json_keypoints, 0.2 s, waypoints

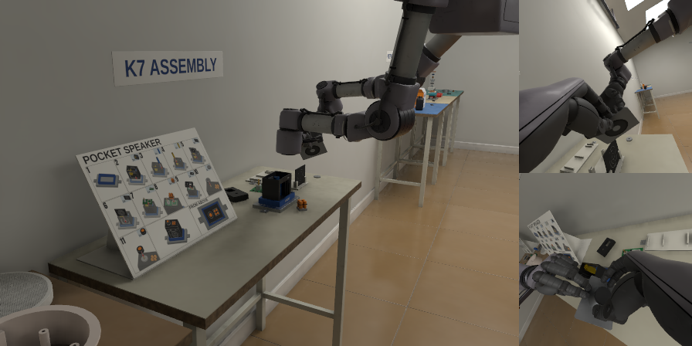R 508 -27 178, -66 63 -41, 74 48 -46, 43, tips 15 18 124, 23 76 126, 5 76 125, -11 40 64, -27 38 58. L 484 12 188, 17 -76 -63, -57 45 -69, 0, tips 15 -40 124, 21 -53 126, 5 -52 125, -12 -42 56, -28 -39 51. Base. Camera -395 1158 491, 67 -69 -27, -72 -70 0
{"right": {"points": [586.9, -102.3, 227.3, 484.1, -41.9, 193.0, 531.1, -11.3, 164.0], "thumb": [15.1, 17.7, 124.2], "index": [23.1, 76.1, 125.6], "middle": [5.0, 75.6, 125.0], "ring": [-11.4, 40.2, 64.5], "little": [-27.2, 38.4, 57.5]}, "left": {"points": [463.3, 102.6, 264.0, 477.9, 16.4, 181.1, 489.3, 7.4, 194.8], "thumb": [14.6, -40.2, 123.9], "index": [20.9, -52.6, 126.1], "middle": [5.0, -52.0, 124.5], "ring": [-11.7, -42.0, 56.0], "little": [-27.6, -39.3, 51.2]}, "base": [0.0, 0.0, 0.000]}

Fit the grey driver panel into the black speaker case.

{"right": {"points": [591.1, -106.6, 230.3, 488.2, -46.2, 196.0, 535.4, -15.6, 166.9], "thumb": [15.0, 17.2, 124.2], "index": [23.4, 76.1, 125.5], "middle": [5.0, 75.7, 125.0], "ring": [-11.6, 40.5, 64.9], "little": [-27.2, 37.4, 59.5]}, "left": {"points": [463.4, 102.9, 264.1, 478.0, 16.7, 181.3, 489.4, 7.7, 195.1], "thumb": [18.0, -64.3, 113.4], "index": [20.0, -36.6, 119.4], "middle": [5.0, -42.9, 119.1], "ring": [-11.5, -41.2, 56.4], "little": [-27.3, -39.4, 51.1]}}
